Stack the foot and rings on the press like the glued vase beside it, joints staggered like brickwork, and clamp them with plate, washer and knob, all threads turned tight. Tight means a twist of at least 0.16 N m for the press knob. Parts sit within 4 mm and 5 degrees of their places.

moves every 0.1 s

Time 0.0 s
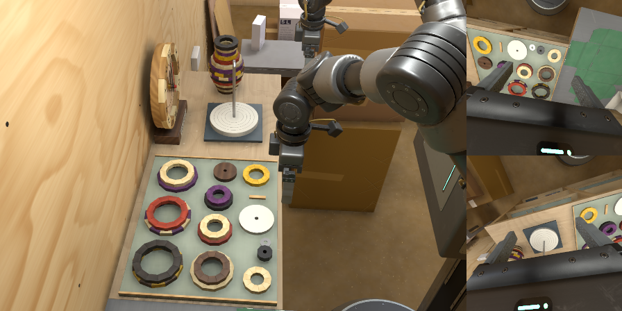C545 R557699542500600500488500401110e612598553 L531691419500600500488500401110e564587370

hold
R500497500 L500497500
R500490500e500491500 L500490500e500491500
R500481500e500482500 L500481500e500482500
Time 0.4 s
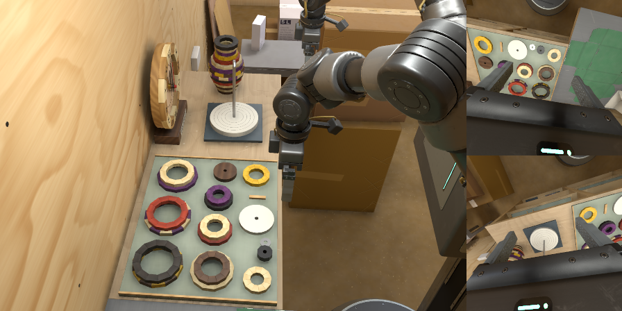C545 R557696542500600500488500401110e612597553 L531688419500600500488500401110e564586370

R501475499e500476499 L501475499e501476499
R501475499e501476499 L501475499e501477499
R501478499e500478500 L501478499e500478500
R500485500e497482502 L500486500e497482502
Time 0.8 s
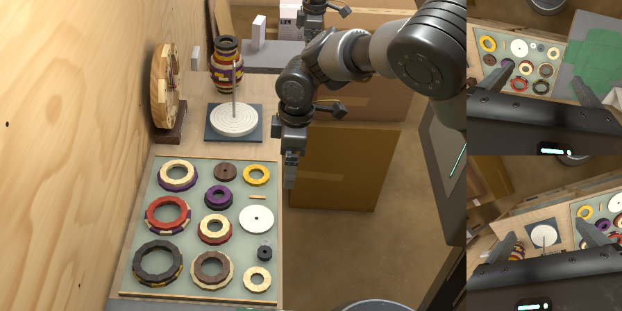C545 R557686542500600500488500401110e613587552 L532678418500600500488500401110e565576370

hold
hold
L499500500
hold
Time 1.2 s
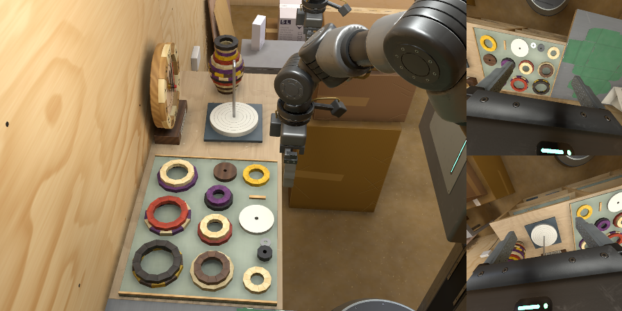C545 R557686542500600500488500401110e612585553 L531678419500600500488500401110e564574371

hold
B502500500
B512500500
B526500500
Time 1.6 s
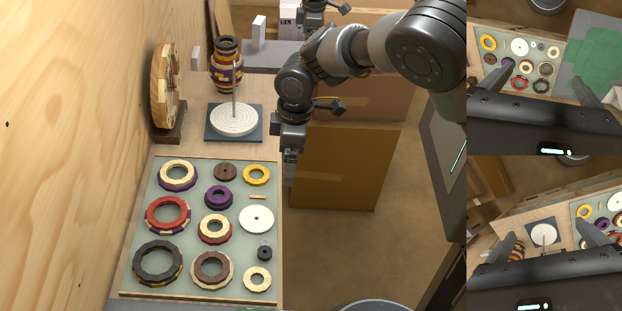C545 R556685542499600500488500401110e610585553 L530677419499600500488500401110e562574371

B536500500
B535500500
B523500500
B509500504
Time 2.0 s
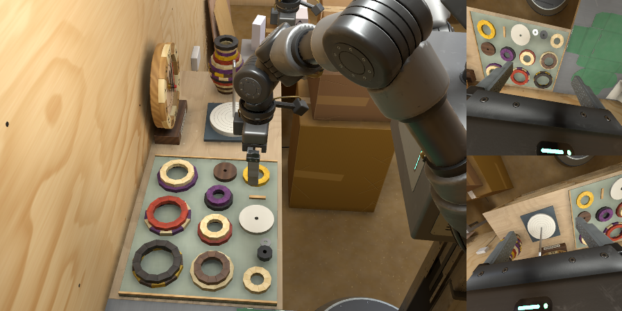C545 R538687544501600500488500401110e597585555 L512679421501600500488500401110e549574372

B500500514
B498500529
R513496496 L514496496 B499500544
R501498496 B499500556
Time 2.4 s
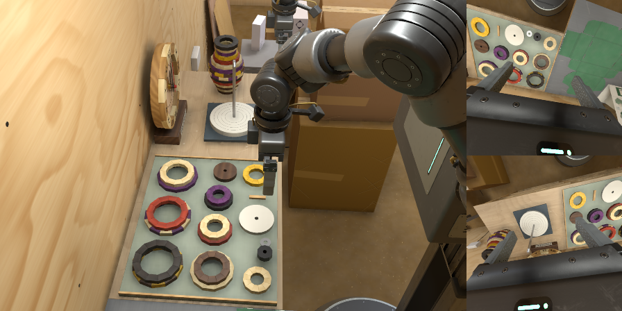C545 R535685535499600500498500400110e588585552 L521676410499600500498500400110e554573366

L490504497 B500500566
R485505499 B501500572
B501500574
R503498499 B500500572
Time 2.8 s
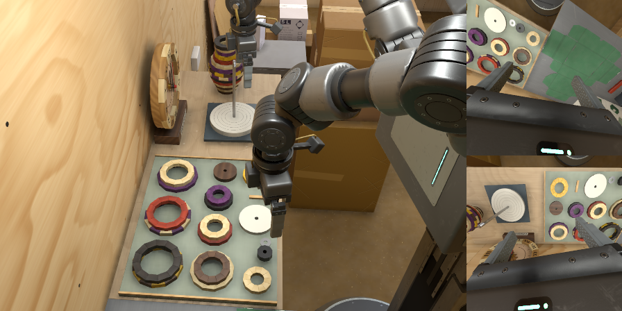C545 R507687511501600500519500402110e561585540 L520678386501600500519500402110e566574351

B500500568
B500500559
B499500548
R496503502 B500500535
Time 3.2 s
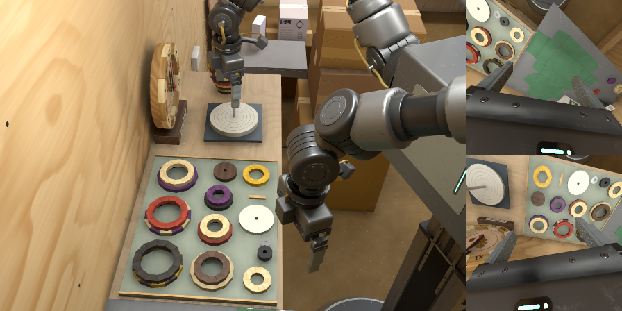C545 R497685489500600500535500406110e541585525 L531677368499600500535500406110e580573341

B500500520
R499501504 L498500503
hold
hold
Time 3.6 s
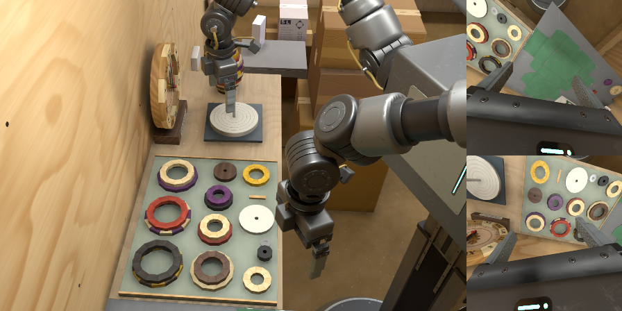C545 R495686487500600500537500407110e538585522 L531677366500600500537500407110e583574339

hold
hold
R498501499
hold
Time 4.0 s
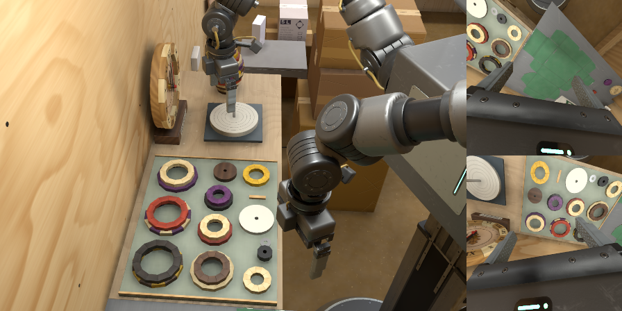C545 R495686487500600500537500407110e538585522 L531677366500600500537500407110e583574339

hold
hold
hold
hold
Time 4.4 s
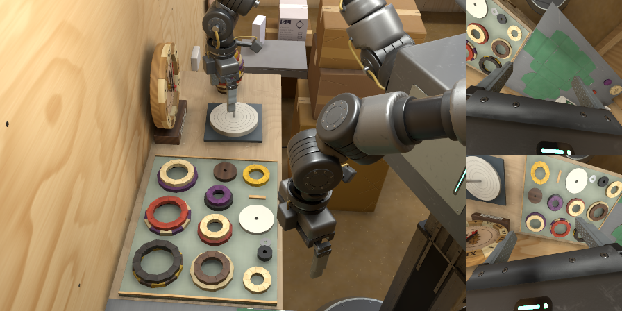C545 R495686487500600500537500407110e538585522 L531677366500600500537500407110e583574339

R499500500
R498501502500498501500
R497502505499496502500
R496502507498494503500
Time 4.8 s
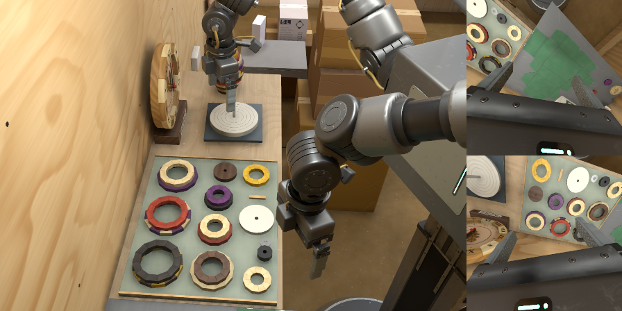C545 R494686488498600499540500409110e539585524 L531677366500600500537500407110e583574339

R495503510498493504500e507503511
R494505513498491506500e509503512
R492506515498488507500e510505516
R491507516497486508500e511507519
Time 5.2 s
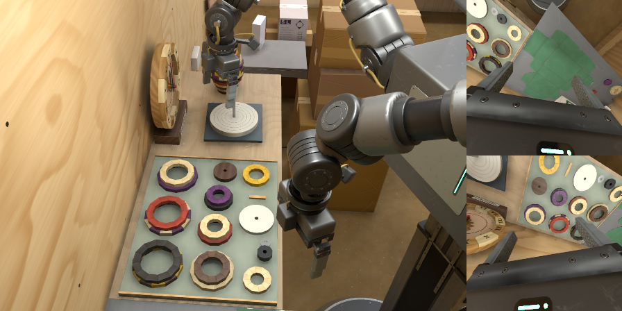C545 R491688494490599495554501416110e542587529 L531677366500600500537500407110e583574339

R490508518498485509500e512509521
R490510520498484511500e513512522
R490512521499482512500e514514524
R491513521501481513500e514517524
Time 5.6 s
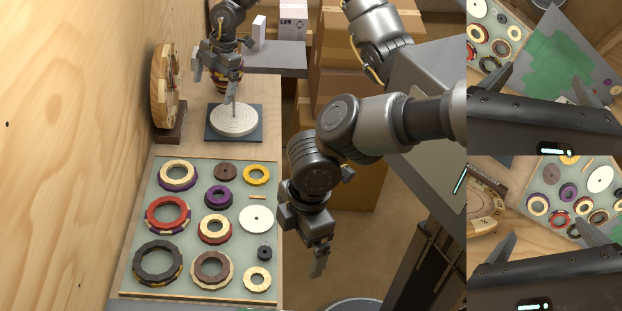C545 R487693502477597489572509431110e547592538 L531677366500600500537500407110e583574339

R491515520502480514500e514520525
R492518519503480514500e514522525
R493520518505479515500e514524525
R493522517507479516500
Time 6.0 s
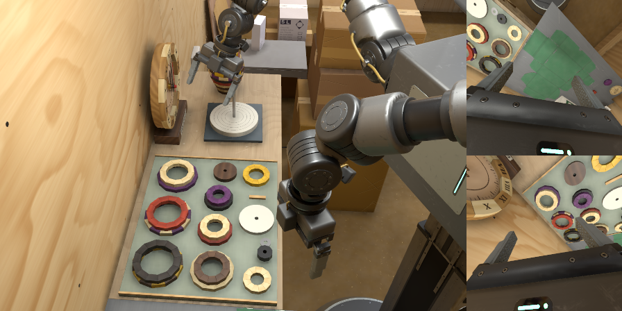C545 R484701510461591484585529456110e553601549 L531677366500600500537500407110e583574339

R494523515508479516500
R496525513510479516500e511532521
R497526509512479515500e509534520
R498527505514479515500e506535517
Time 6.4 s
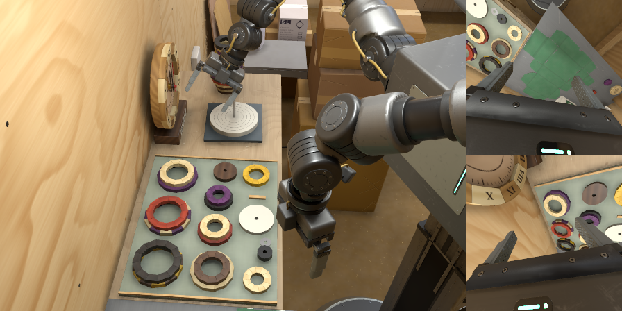C545 R482711515447583483585552488110e557614558 L531677366500600500537500407110e583574339

R498528503516480514500e503536514
R500528501517481513500e503536512
R501527498519481512500e500535509
R502526495520481511500e497535506
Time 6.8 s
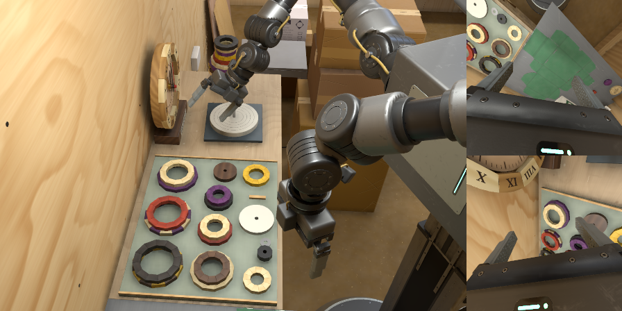C545 R482723515437576487572564526110e558629563 L531677366500600500537500407110e583574339

R503525492521482509500e497534505
R504525490521482508500e494533502
R504524489522483507500e492530500
R505522489522484505500e490529498 Le500500499
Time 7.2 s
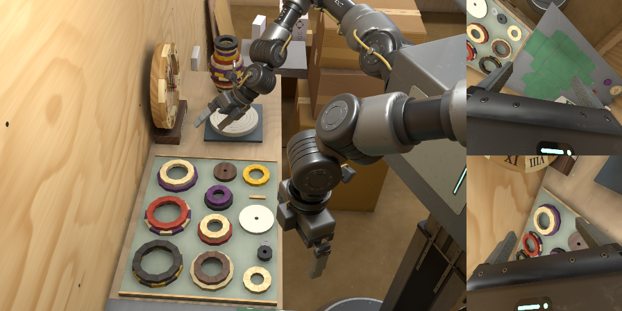C545 R483733511431572493554558561110e556643564 L531677366500600500537500407110e583574339

R506520488522485504500e491526497
R506518488521485503500
R506516488520485502500
R507514488520486501500
